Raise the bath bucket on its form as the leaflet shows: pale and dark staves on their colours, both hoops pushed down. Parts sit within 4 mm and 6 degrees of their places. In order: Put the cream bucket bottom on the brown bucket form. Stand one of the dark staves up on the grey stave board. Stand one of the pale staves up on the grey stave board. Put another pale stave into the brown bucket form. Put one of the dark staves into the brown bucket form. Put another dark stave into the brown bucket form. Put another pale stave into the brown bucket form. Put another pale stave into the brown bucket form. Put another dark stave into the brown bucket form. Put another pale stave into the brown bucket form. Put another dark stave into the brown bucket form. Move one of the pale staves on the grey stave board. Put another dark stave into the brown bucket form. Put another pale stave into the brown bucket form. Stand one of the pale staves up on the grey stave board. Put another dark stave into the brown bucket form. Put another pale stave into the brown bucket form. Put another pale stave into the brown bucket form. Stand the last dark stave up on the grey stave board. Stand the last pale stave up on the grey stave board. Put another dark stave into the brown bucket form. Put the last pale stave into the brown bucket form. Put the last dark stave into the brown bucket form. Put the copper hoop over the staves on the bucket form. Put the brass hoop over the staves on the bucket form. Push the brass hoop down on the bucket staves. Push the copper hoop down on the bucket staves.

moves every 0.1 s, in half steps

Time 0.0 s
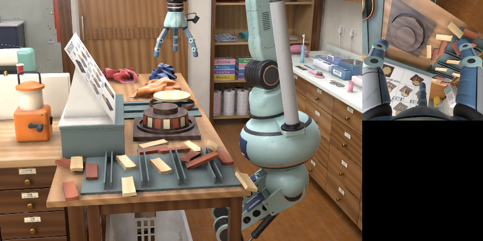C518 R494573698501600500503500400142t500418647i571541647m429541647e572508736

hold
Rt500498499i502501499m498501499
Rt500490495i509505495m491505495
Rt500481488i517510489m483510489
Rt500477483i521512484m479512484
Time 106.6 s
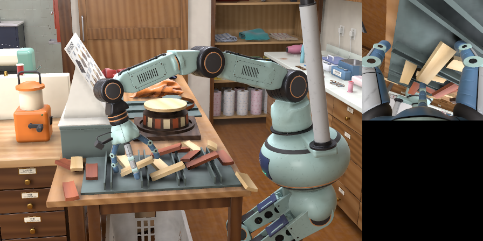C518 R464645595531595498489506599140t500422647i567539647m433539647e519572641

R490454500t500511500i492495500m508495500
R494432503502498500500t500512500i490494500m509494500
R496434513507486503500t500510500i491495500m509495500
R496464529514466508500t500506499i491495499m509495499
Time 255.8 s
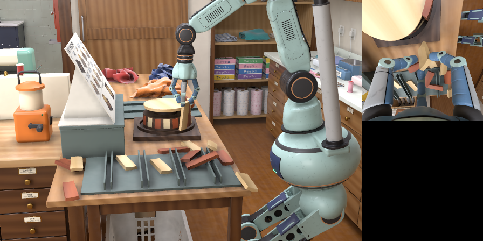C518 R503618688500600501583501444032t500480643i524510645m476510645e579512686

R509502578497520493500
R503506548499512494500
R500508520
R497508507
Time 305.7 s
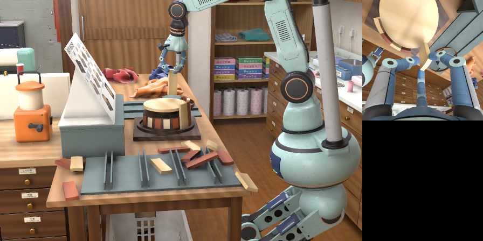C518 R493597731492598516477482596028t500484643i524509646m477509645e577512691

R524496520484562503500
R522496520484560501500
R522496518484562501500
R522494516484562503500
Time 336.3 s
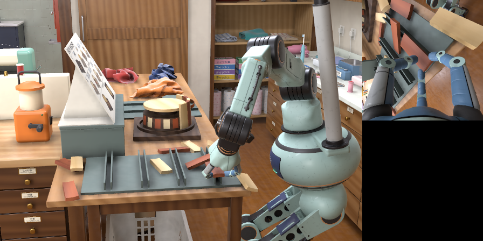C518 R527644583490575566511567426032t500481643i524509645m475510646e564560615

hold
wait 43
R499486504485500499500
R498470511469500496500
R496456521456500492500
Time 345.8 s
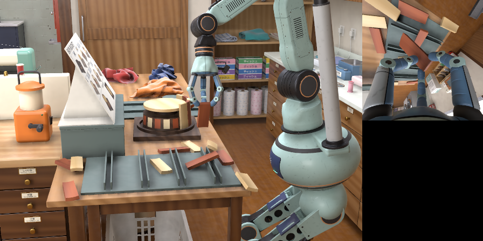C518 R518602631501594467504467406032t500481643i524509645m475510646e589509685

R479464602490508500500
R480476604490510500500
R478488608492508500500
R477494611492508500500
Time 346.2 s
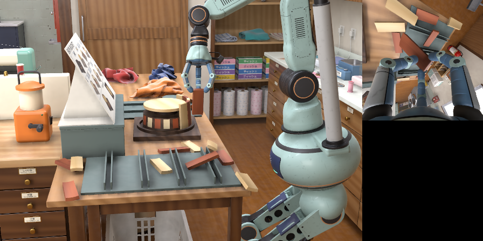C518 R514597654499591459498459409032t500481643i524509645m475510646e595508687

R477496611490508500500
R478498608490508500500
R478498608490508500500
R477498611490510500500
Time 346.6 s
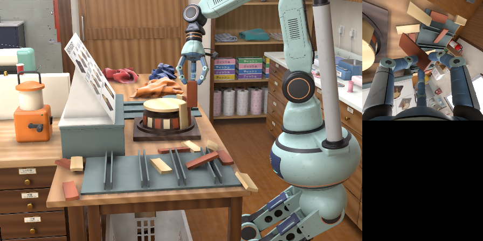C518 R509596677495587451492451413032t500481643i524509645m475510646e591509686

R477498611492510500500
R477498612490508500500
R479498610490508500500
R479498610490508500500
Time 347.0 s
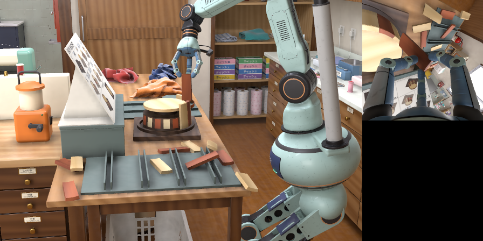C518 R504595701491583444487444418031t500481643i524509645m475510646e580511691

R477498611490508500500
R478498606490508502500
R478498606490510502500
R478496608488510502500
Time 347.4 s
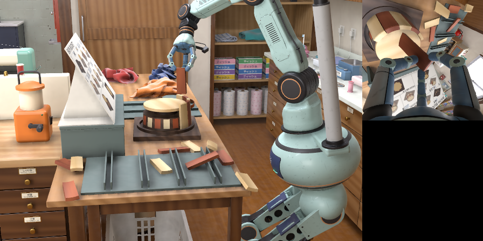C518 R499594724486577438482437425031t500481643i524509645m475510646e570517704

R478498608488508502500
R480502604488508502500
R482512593488510502500
R488544563489510504500
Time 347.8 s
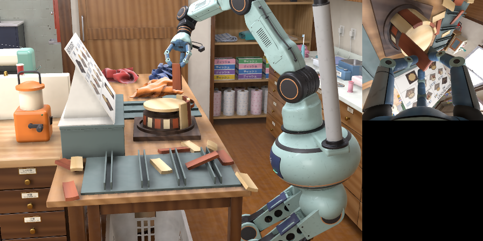C518 R495596745481571433479430432031t500481643i524509645m475510646e562527721

R492578532489508504500
R496598511489508504500
R500598502491508504500
R502576500494508503500
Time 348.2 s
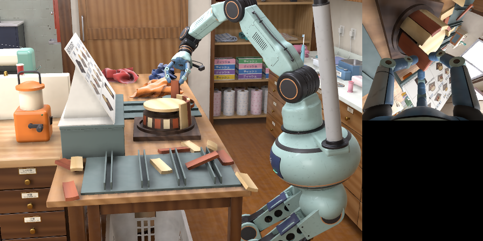C518 R495615747475565428478424439031t500481643i524509645m475510646e557535730

R500548498498504500500
R499526496500502500500
R499512496
R500504498
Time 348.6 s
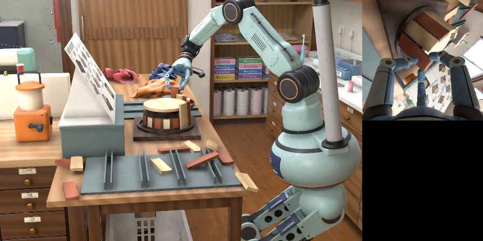C518 R494620747474564428477423440031t500481643i524509645m475510646e556537731

R500500500500500500500
R500500500
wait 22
R497504496498500500500
R497506494496500501500
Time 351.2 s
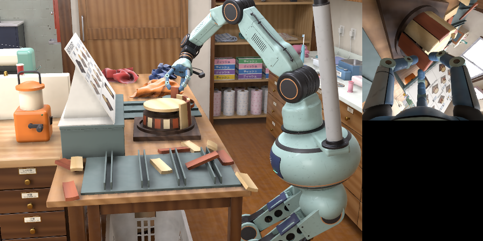C518 R494621747474564428477423440031t500481643i524509645m475510646e556537731

R497506494496502501500
R497506494496502501500
R497508493496502503500
R497508493496500503500
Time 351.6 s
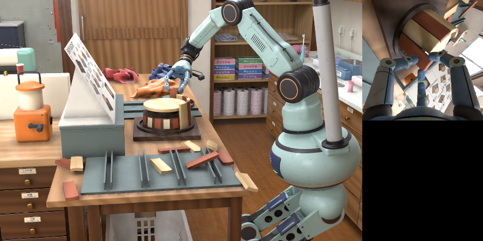C518 R493623745472561426477421443031t500481643i524509645m475510646e555538732

R497508493496500501500
R497506493496500501500
R497508496
R500508498
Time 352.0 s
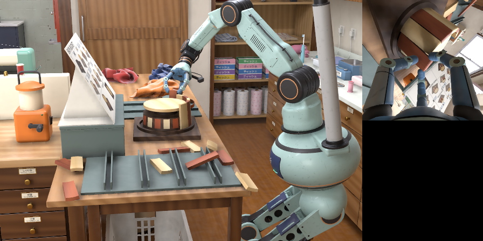C518 R493624744472560425478420445031t500481643i524509645m475510646e554539732

R500510500
R500508500
R500508500
R500498498
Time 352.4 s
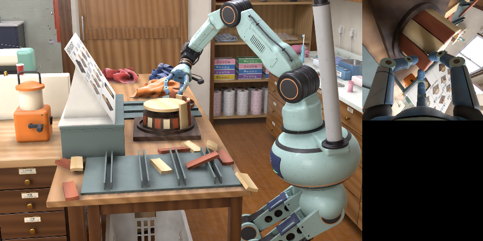C518 R493626744472559425478420445031t500481643i523508645m475510646e554540733

hold
hold
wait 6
R500502500
R500506500
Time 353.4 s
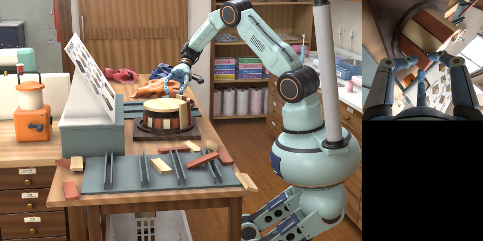C518 R493625744472559425478420445031t500481643i523508645m475510646e554539733

R498508500
R498506500
R500506500500502500500
R500508500
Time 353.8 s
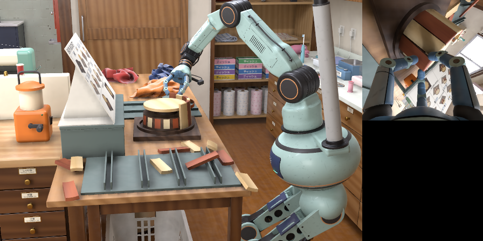C518 R493626744471559425477420445031t500481643i523508645m475510646e553540733

R500506500
R500500500
hold
hold
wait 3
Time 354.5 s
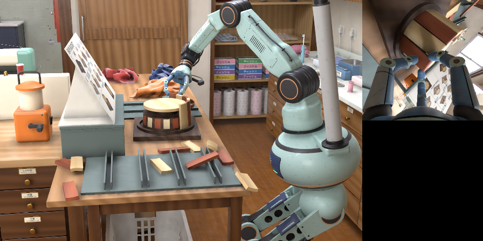C518 R493627744471559425477420445031t500481643i523508645m475510646e554540733

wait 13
R500500498t500502499i486498495m514496494
Rt500505497i483494493m519493492
R498500498t500500499i489497496m513496495
Rt500489503i500504500m502503500
